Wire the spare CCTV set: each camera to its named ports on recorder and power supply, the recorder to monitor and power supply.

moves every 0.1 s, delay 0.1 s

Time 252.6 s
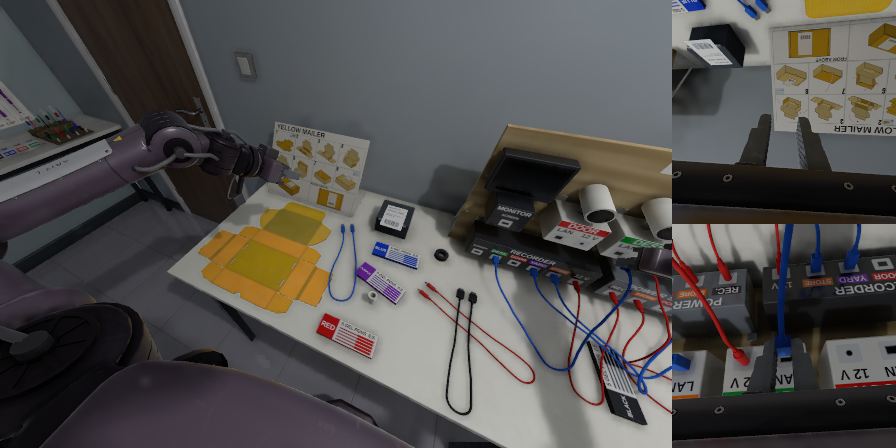C546 R672614325527577558409500542014e627561214 L472587382550562561423500564025e382550289 E524546

R501499503
R501499503
R501499504
R502499505
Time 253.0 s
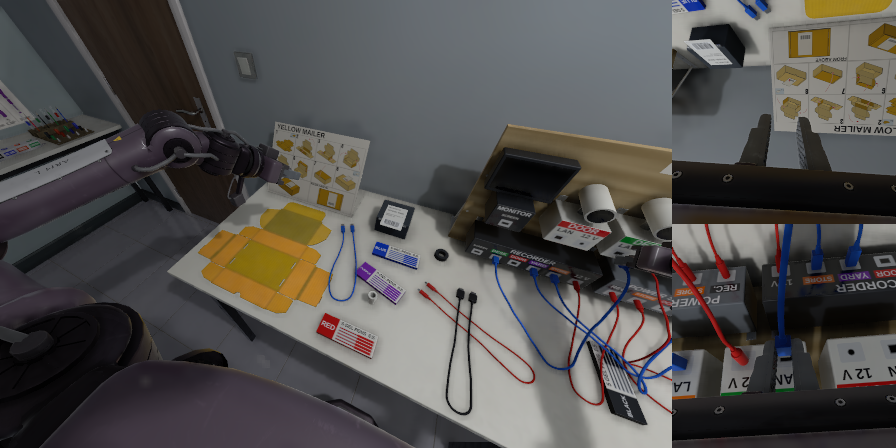C546 R672614327527577558409500542014e627561216 L472587382550562561423500564025e382550289 E524546

R503498506501500499500
R504498509
R505498511502501499500e499497514
R505497510e498498508
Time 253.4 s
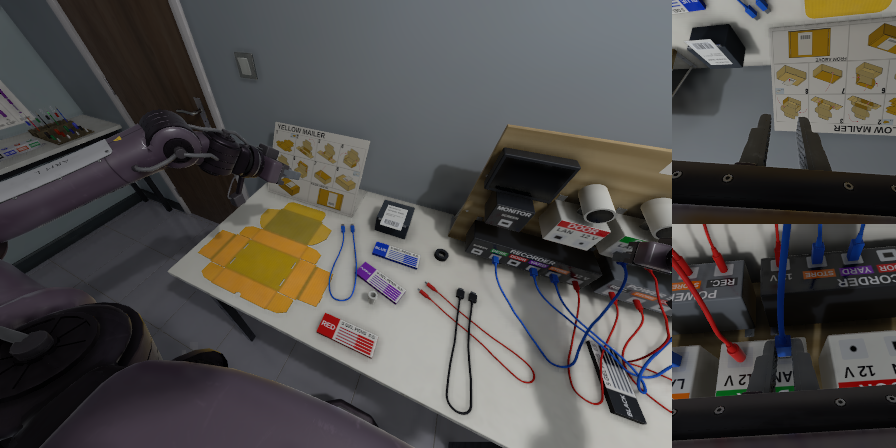C546 R674614330527577558409500542014e627561221 L472587382550562561423500564025e382551290 E524546

R505497511503500499500e498502507
R506496511504500498500e499502505
R505496510504500498500e499502502
Re499502502
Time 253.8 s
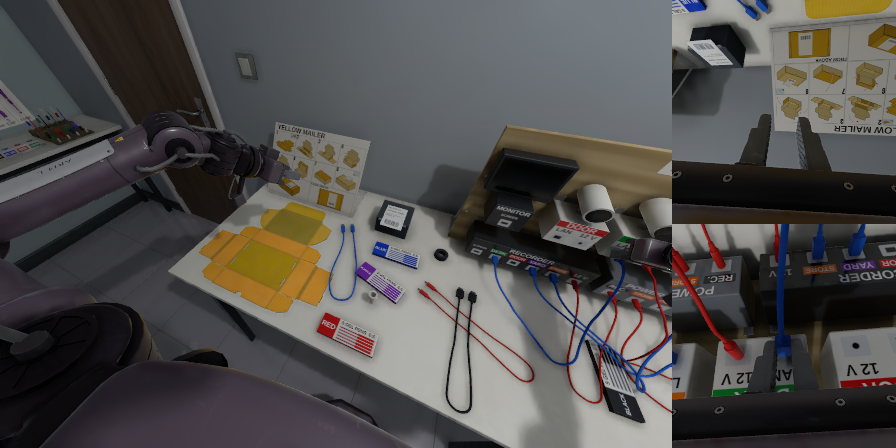C546 R675614332527576559409500542014e627561223 L473587382550562561423500564025e383551290 E524546

hold
hold
R503497504502500499500
R501499499501500500514
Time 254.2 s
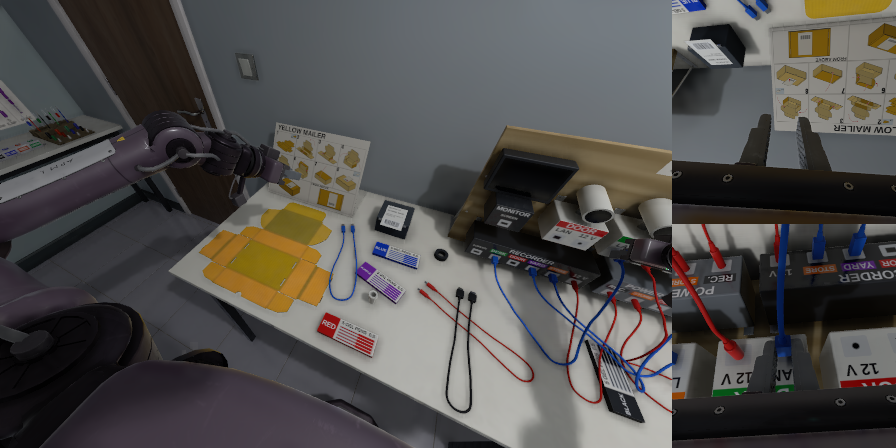C546 R675614332527577558409500542014e627561223 L473588383550562561423500564025e383551291 E524546

R500499499501500500500
hold
R500499500501500499500
hold
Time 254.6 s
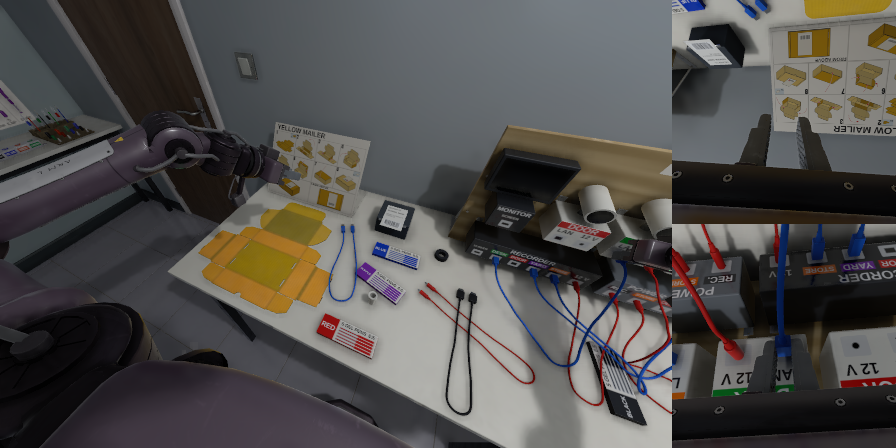C546 R674614331527577558409500542026e626561221 L472588382550562561423500564025e382551289 E524546

hold
R499498497
R496492495
R492487493
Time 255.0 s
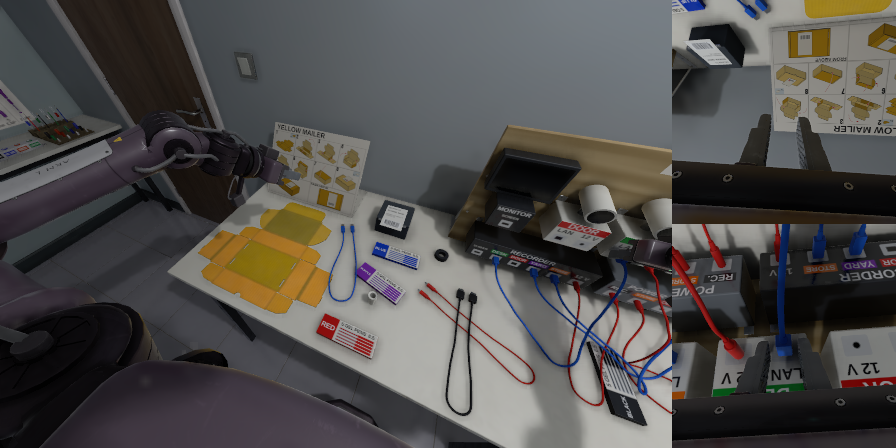C546 R674613330527576559409500542028e626561219 L472588382550562561423500564025e382550289 E524546

R484487490
R476491487
R466500487501501500500
R458509488
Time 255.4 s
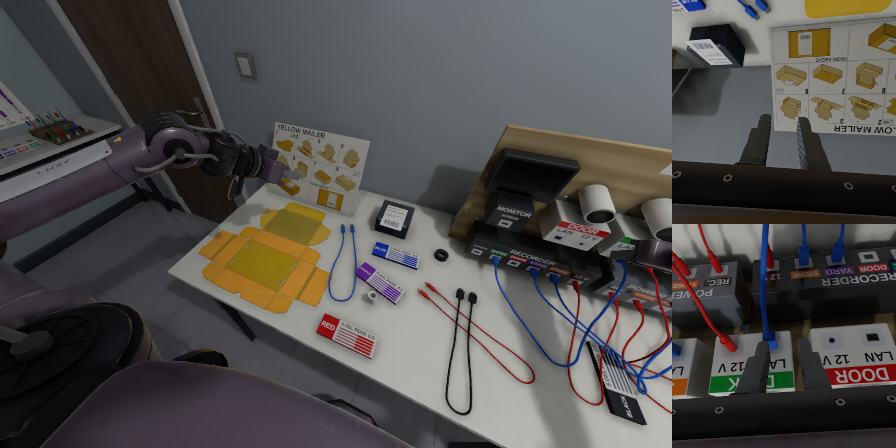C546 R666609326528576559409500542028e627560214 L472588382550562561423500564025e382550289 E524546

R455517491500501500500
R456522494500501500500
R457525497500501500500e500504498
R458526499e500505503
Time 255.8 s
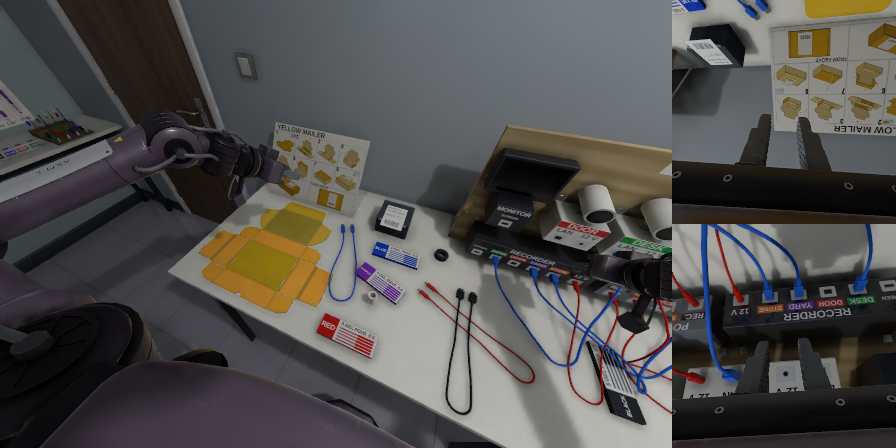C546 R644619323529576558410500544028e627562207 L472588382550562561423500564025e382550289 E524546

R458527500e499509507
R459529501500501501500e498512512
R460530502
R461530503499501500500
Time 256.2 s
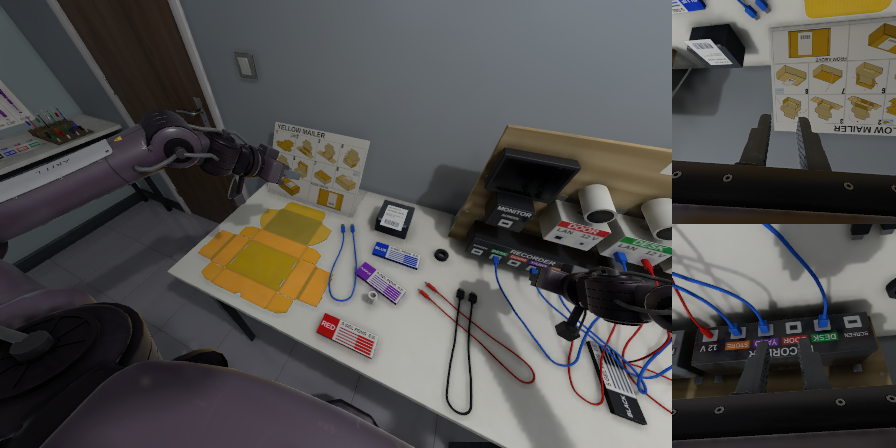C546 R626632324529576558411500545028e626566211 L472587382550562561423500564025e382550289 E524546

R461531502
R462531503499501501500
R466530501
R471526501499501501500
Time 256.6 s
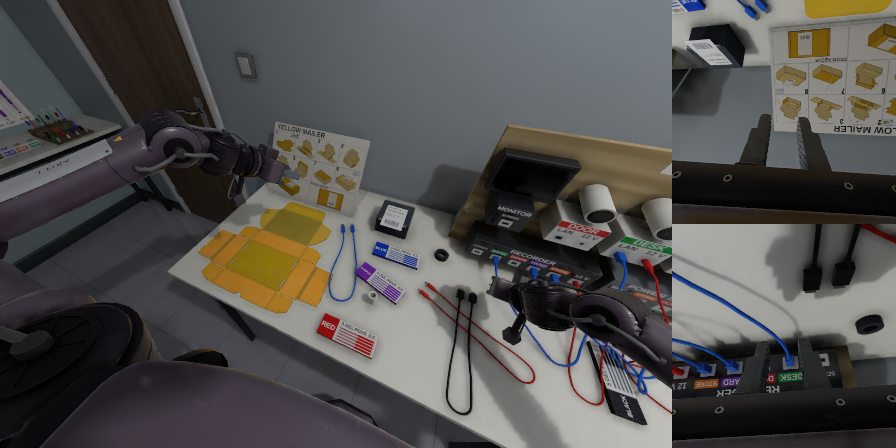C546 R611644325530577556412500547028e625572217 L472587382550562561423500564025e382550289 E524546

R478520500499501501500e494510516
R486513500499501500500
R494505499
R498501499
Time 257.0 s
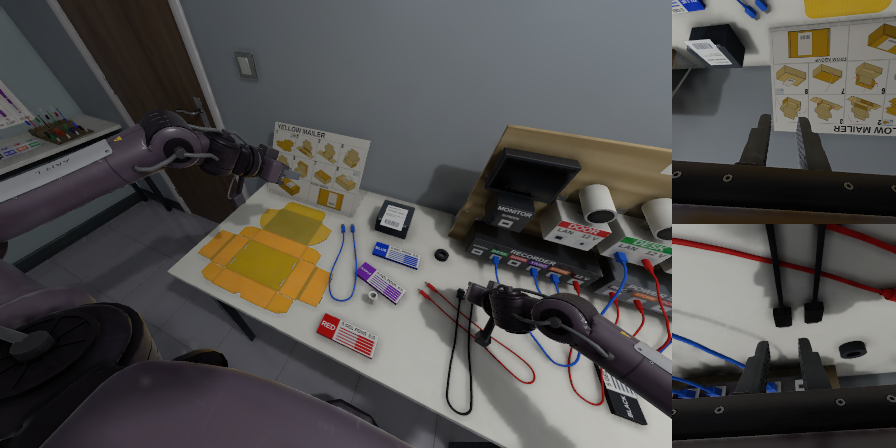C546 R602652326530578555412500548028e622577223 L472587382550562561423500564025e382550289 E524546

hold
hold
R502505500502500499500
R504512502504500498500
R504515502504501498500
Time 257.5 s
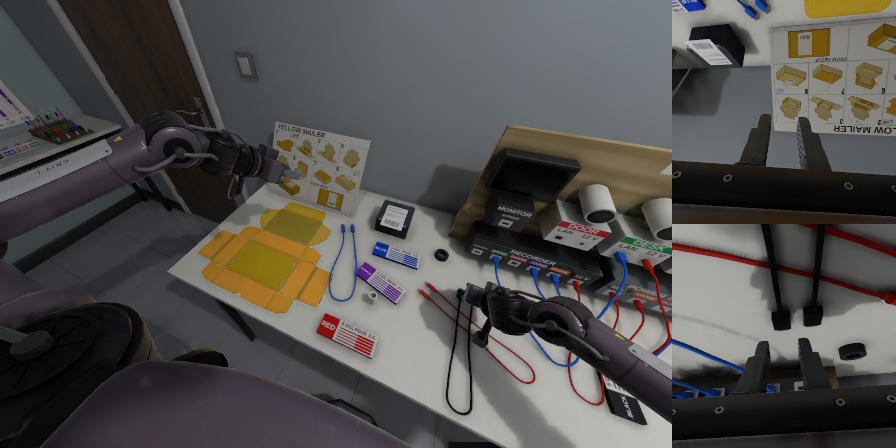C546 R603655327531576557412500548028e622579222 L472587382550562561423500564025e382550289 E524546

R503514502503501499500
R501513501502500500500
R501511500
R500506499
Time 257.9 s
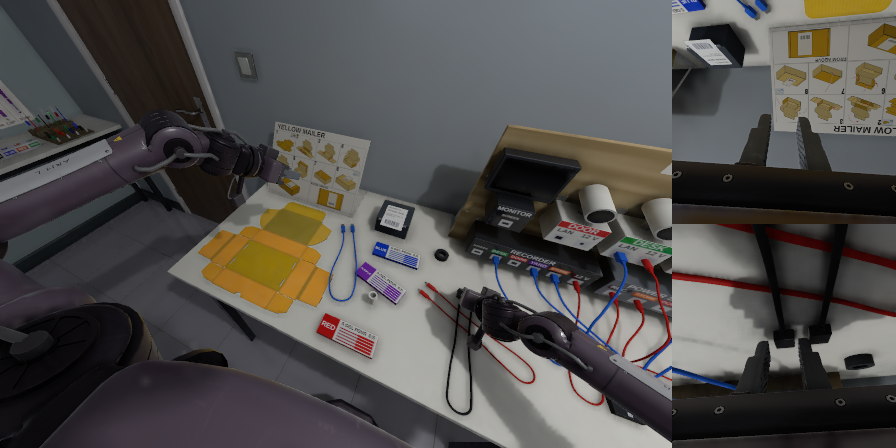C546 R604661328533574559413500549028e621581223 L472587382550562561423500564025e382550289 E524546

hold
hold
R501499499500500500472
hold
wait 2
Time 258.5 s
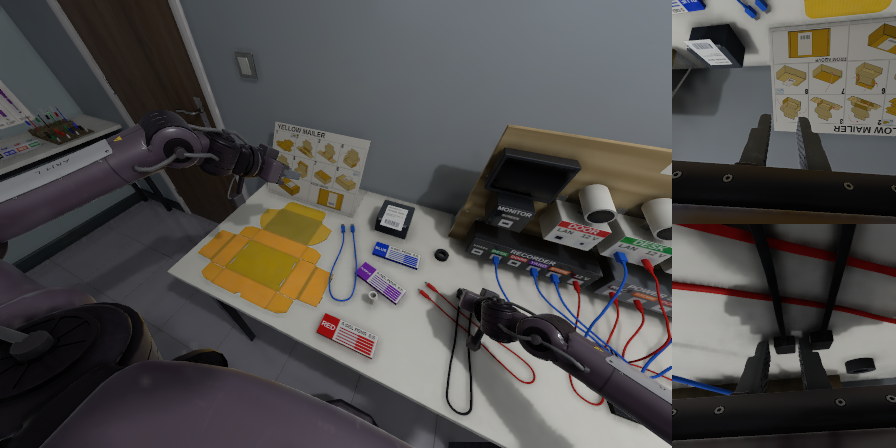C546 R604662327532574559413500549028e621581223 L472587382550562561423500564025e382550289 E524546

hold
hold
R500498499
R500491500
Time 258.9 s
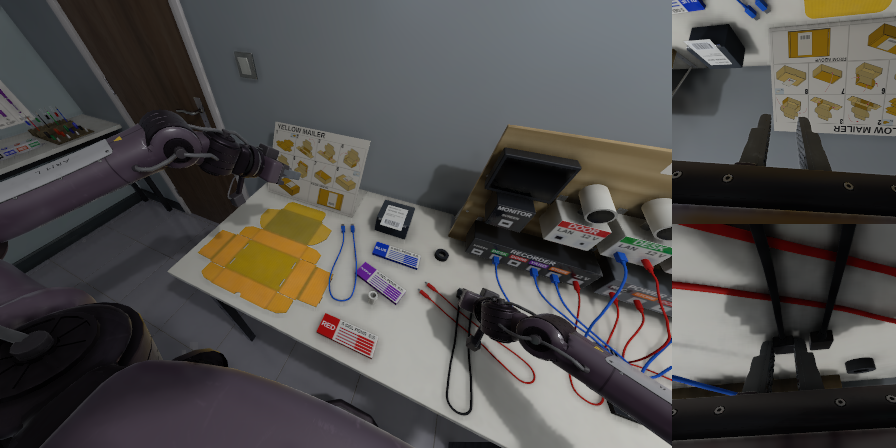C546 R604662327532574559413500549019e621581223 L472587382550562561423500564025e382550289 E524546

R501482501
R502475506500499500500
R504471513500498500500e501492509
R508473526498497501500e498493520
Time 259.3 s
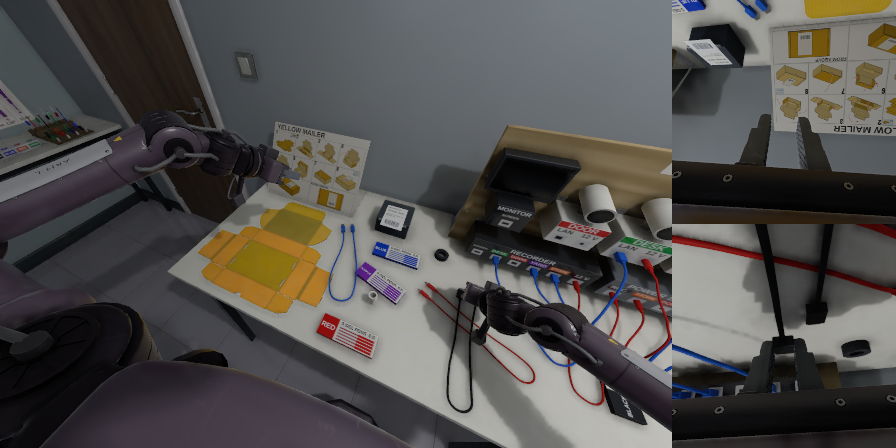C546 R605653330532574559412500548019e622579223 L472587382550562561423500564025e382550289 E524546

R510479538497496502500e493497531
R511491541498496501500e490499534
R512501539499497500500
R510504529
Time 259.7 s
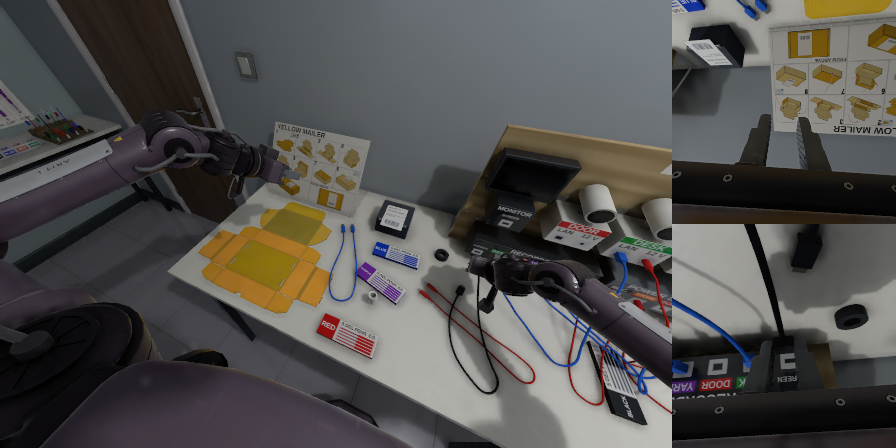C546 R610647348527577558409500542019e618577236 L472588382550562561423500564025e382550289 E524546

R507502517
R504500507
hold
R500500499
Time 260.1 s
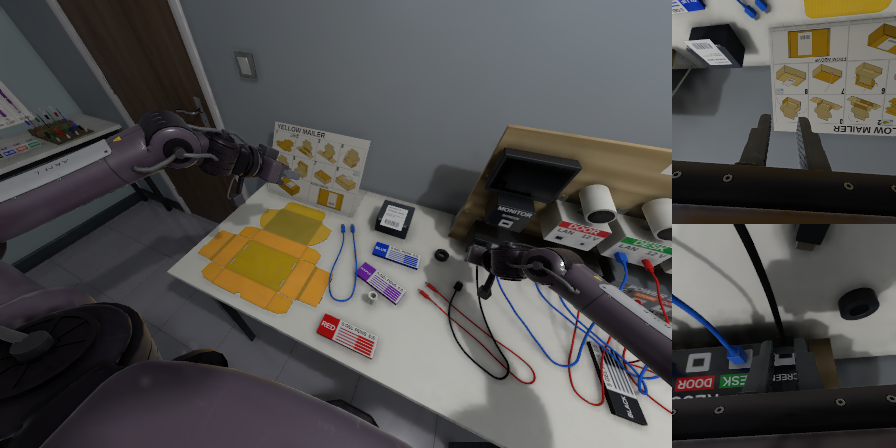C546 R612648353527577558409500542019e616578240 L472587382550562561423500564025e382550289 E524546

hold
hold
hold
hold
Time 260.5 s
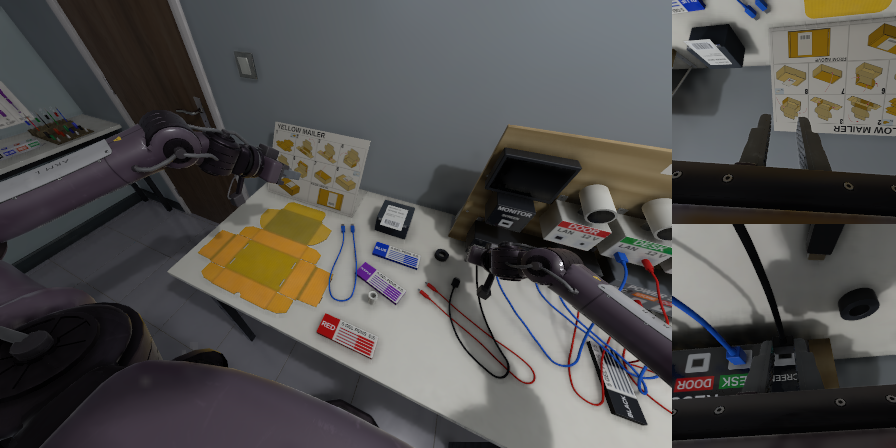C546 R612648354527577558409500542019e616578240 L472587382550562561423500564025e382550289 E524546

R501500498
R501500498
hold
hold
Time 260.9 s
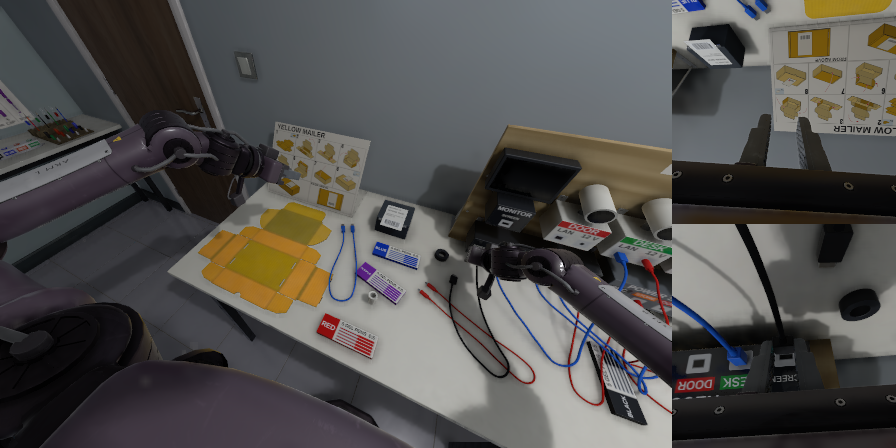C546 R612649353527577558409500542019e616578240 L472587382550562561423500564025e382550289 E524546

hold
hold
hold
hold
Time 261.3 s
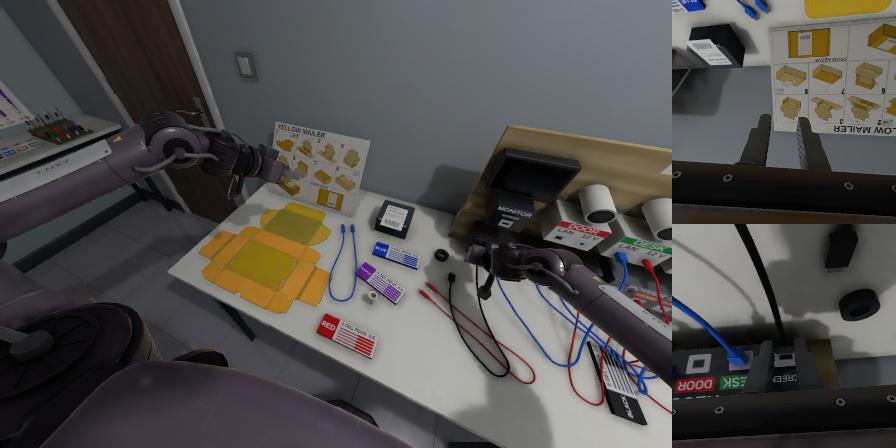C546 R612649353527577558409500542019e616578240 L472587382550562561423500564025e382550289 E524546

R501499500504500498500
R502499502507500497500
R502500503505500498500
R503499505
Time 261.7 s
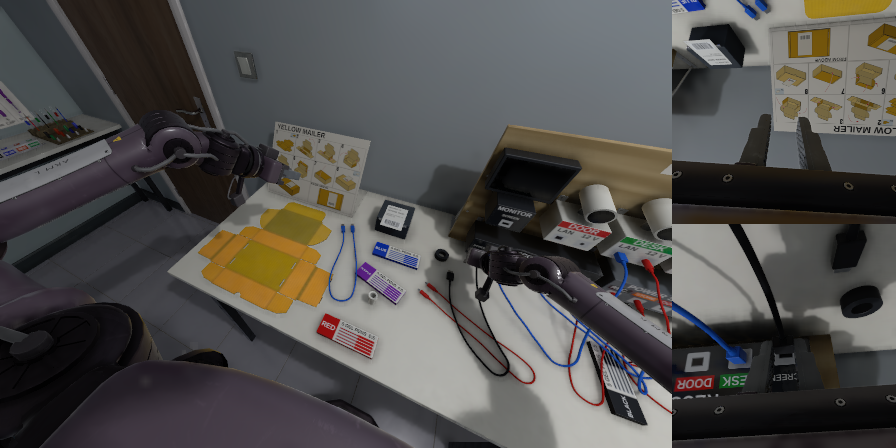C546 R613649355529572563409500542019e617579239 L472587382550562561423500564025e382550289 E524546

R504499507
R504498508
R503498507501500500500
R505497508502500499500
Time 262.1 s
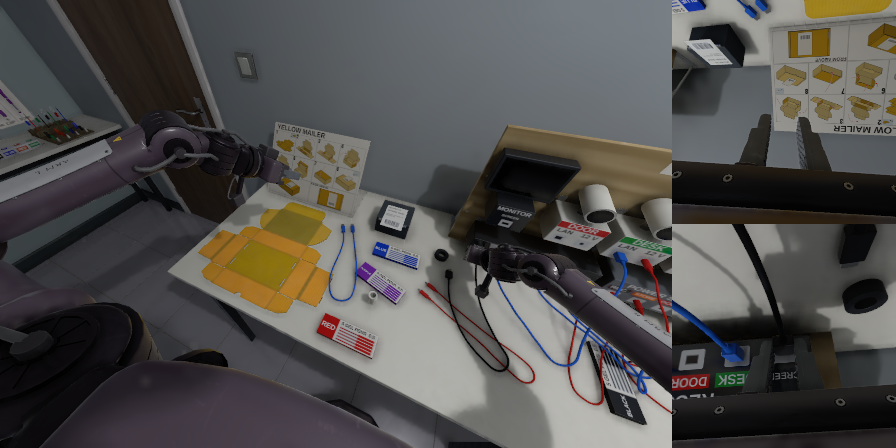C546 R614649357529572563409500542019e616579242 L472587382550562561423500564025e382550289 E524546

R506496510503500499500
R506496511504500499500
R507495512
R507495513504501499500
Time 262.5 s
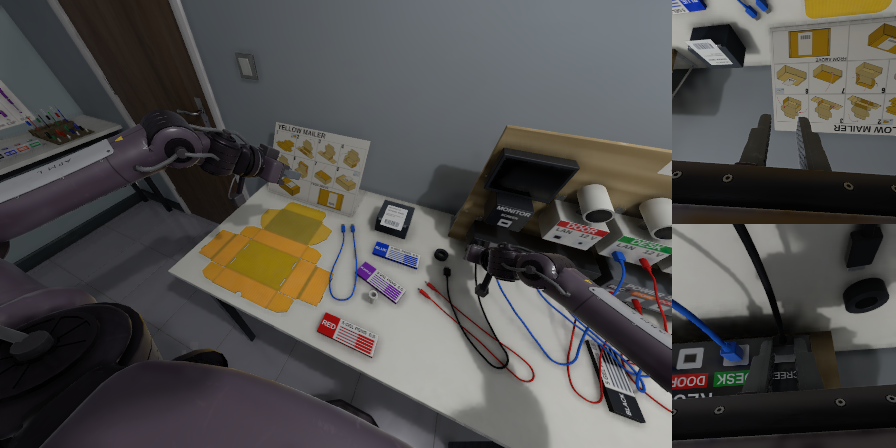C546 R614649359529572563409500541019e616579243 L473587383550562561423500564025e383551291 E524546

hold
hold
hold
hold
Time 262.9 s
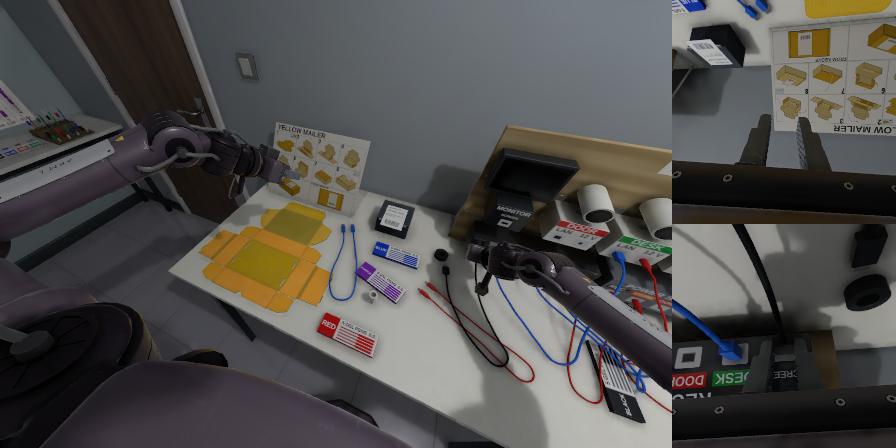C546 R615649359529572563409500542019e615580244 L473587383550562561423500564025e383551291 E524546

hold
hold
hold
R503497505502500499500
R501499500501500500514
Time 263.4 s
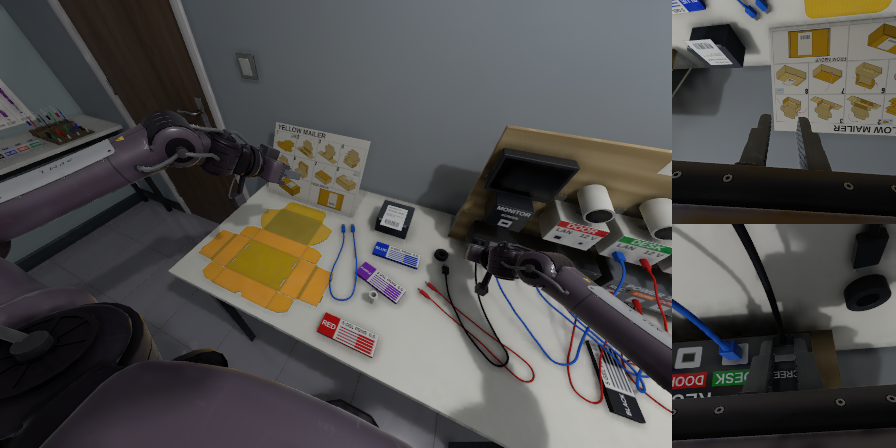C546 R615649359529572563409500542019e616580243 L473587383550562561423500564025e383551291 E524546

R500499499
R500499499
hold
R500499499500499500500
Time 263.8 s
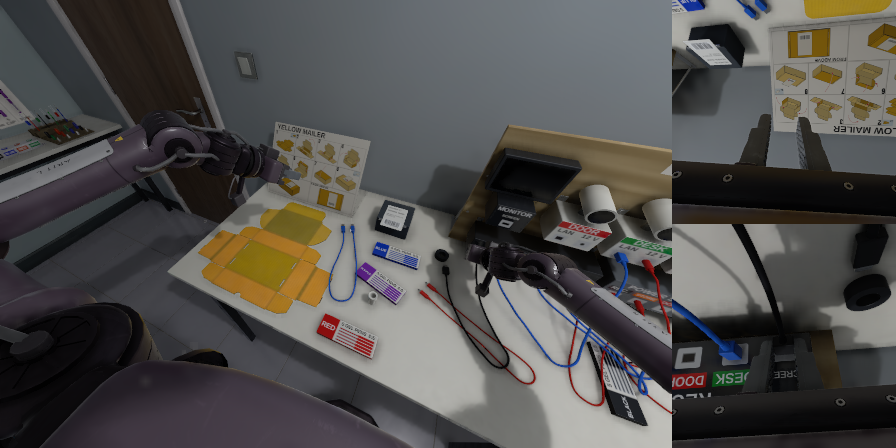C546 R614649358529572563409500542022e615579241 L472588382550562561423500564025e382550289 E524546

hold
R500498498
R499493496
R496487493
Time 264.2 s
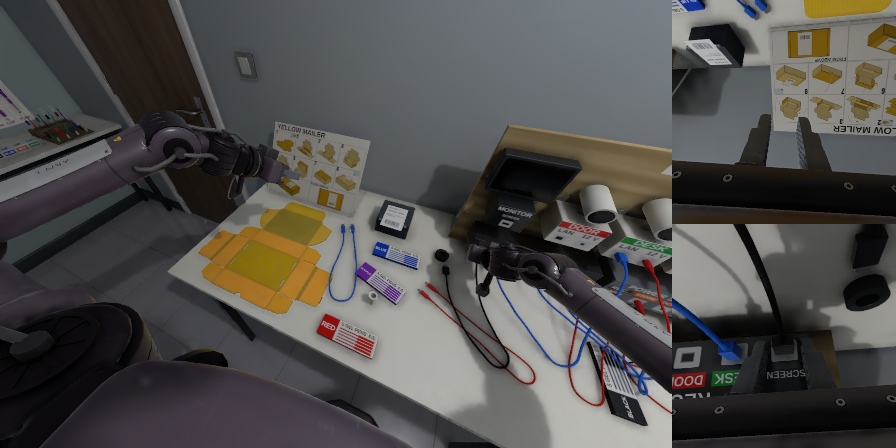C546 R614649358529572563409500541033e616579241 L472587382550562561423500564025e382550289 E524546

R490485489500499500500e505493496
R481487486499498501500
R471496483497496501500
R463505483496494502496
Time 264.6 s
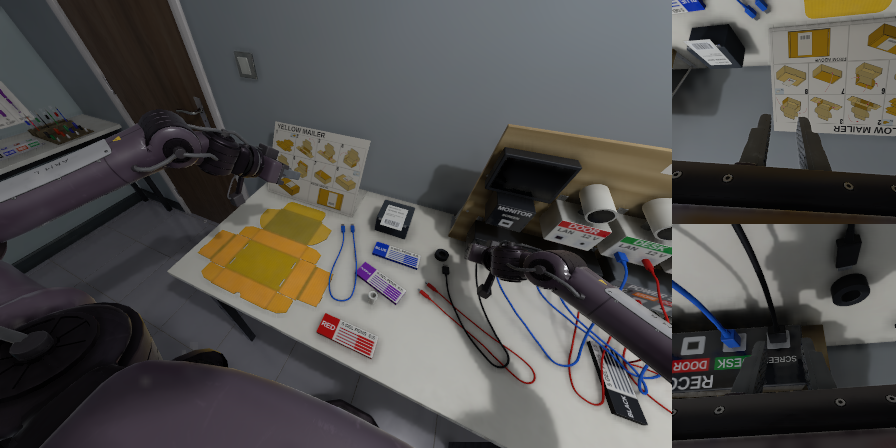C546 R607642353527573563408500539033e618577238 L472587382550562561423500564025e382550289 E524546

R464515489496492502500
R470521496496492501500
R479519499498494501500
R488513499499496501500
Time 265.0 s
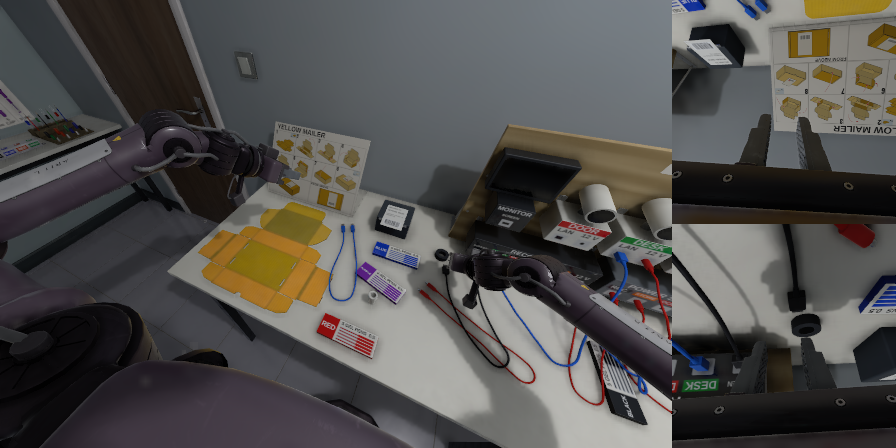C546 R593650350518577561404500528029e616581239 L472587382550562561423500564025e382550289 E524546

R495506499
R499501499500499500500
hold
hold
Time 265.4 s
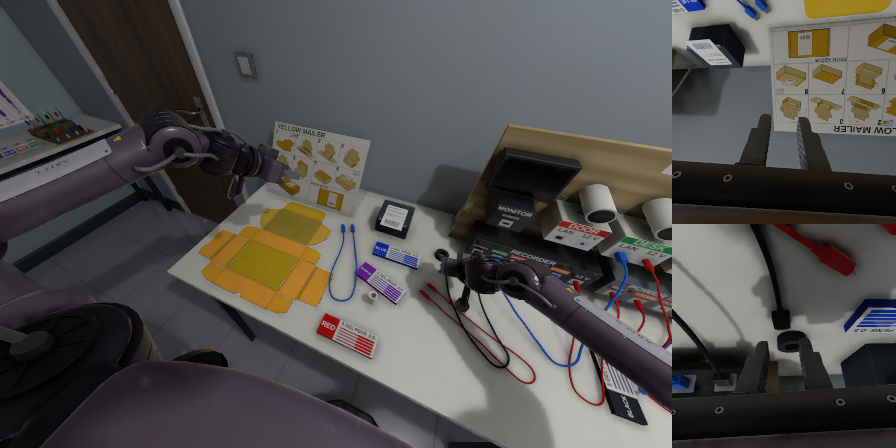C546 R591652350516578561403500526029e615581240 L472587382550562561423500564025e382550289 E524546

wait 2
R502506501503500499500e499500501
R503512503505500499500e498502501
R502514504505500499500
R501514503504500499500
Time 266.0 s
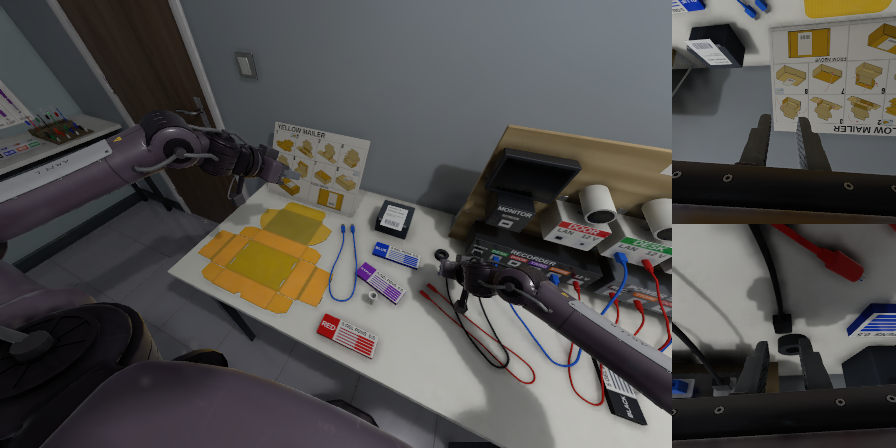C546 R591656351517575564403500526029e615582240 L472588382550562561423500564025e382550289 E524546

R501514501
R500511500
R500505500
hold
